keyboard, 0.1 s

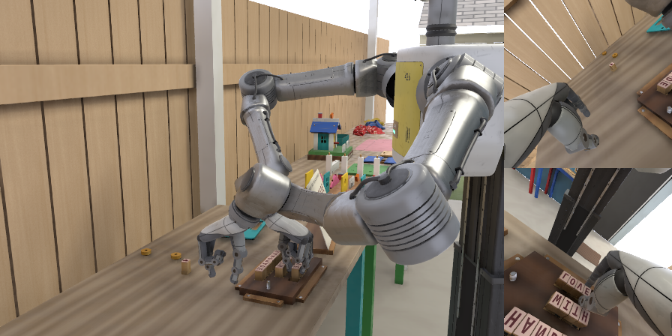R 106 497 1131, 0 100 0, 91 0 -41, 6, tips 16 35 134, 17 67 136, 7 48 68, -11 47 60. L -65 429 949, 0 100 0, 86 0 -50, 24, tips 14 -23 135, 17 -79 136, 7 -47 80, -11 -44 71. Base. Camera 543, 0 21 98, 100 1 0

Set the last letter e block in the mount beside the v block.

R> index 0 2 0
